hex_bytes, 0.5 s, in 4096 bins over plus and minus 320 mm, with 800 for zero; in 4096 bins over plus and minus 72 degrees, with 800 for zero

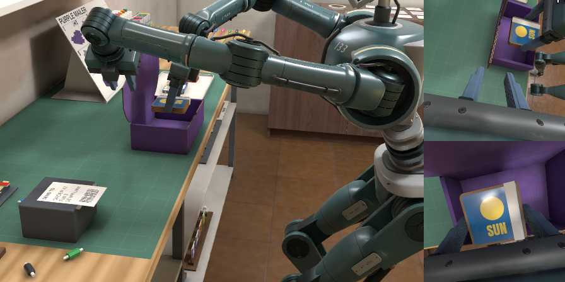R -92 501 1380, -26 96 4, 15 0 99, 90. L -199 408 1229, 10 79 60, 99 -2 -15, 35. Base. Camera 615, 1 41 91, 100 -3 0

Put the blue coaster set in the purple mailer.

7FD7EB80B80A7FE804390800800800800800800AE2800800800
